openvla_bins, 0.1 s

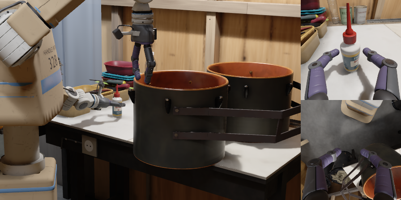R -22 -66 1403, 0 97 24, -44 -22 87, 44, tips 0 -31 146, 0 30 147. L -151 15 2226, 58 7 81, 80 16 -58, 54, tips 0 36 146, 0 -35 147. Camera 628, 1 -97 -25

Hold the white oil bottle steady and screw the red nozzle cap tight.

128 128 128 128 128 128 90 128 128 128 128 128 128 123 125 120 128 128 128 111 128 128 128 128 128 128
